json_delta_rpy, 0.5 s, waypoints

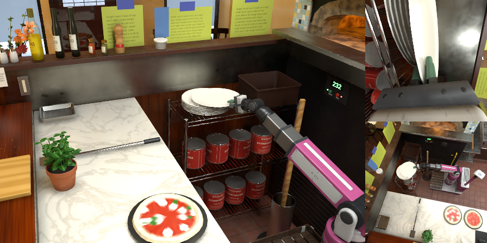R 742 229 1130, 91 33 -25, 23 9 97, 6. Camera -898 1182 1989, 82 -33 -47, -36 -93 1

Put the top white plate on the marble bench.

{"arm": {"position": {"x": -0.3, "y": 0.8, "z": 18.4}, "rotation": {"roll": 0.1, "pitch": 0.2, "yaw": 0.0}, "grip": 0.00}}
